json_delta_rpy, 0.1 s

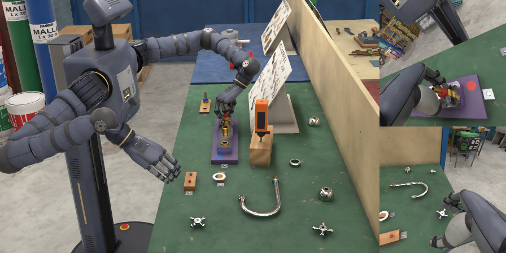R 410 -424 174, 20 46 -86, 92 -40 0, 70, tips 15 4 125, 21 89 125, 4 89 125, -13 89 121, -27 90 109. L 457 177 66, 1 0 -100, 84 54 0, 15, tips 16 -33 123, 23 -62 125, 4 -63 125, -11 -43 55, -22 -42 51. Base. Camera 824 -1475 838, -27 86 -43, 96 28 -6

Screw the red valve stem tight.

{"left": {"rotation": {"roll": -0.1, "pitch": -0.2, "yaw": -11.5}, "grip": 0.00, "middle": {"middle_x": 0.1, "middle_y": 1.0, "middle_z": -1.1}}}
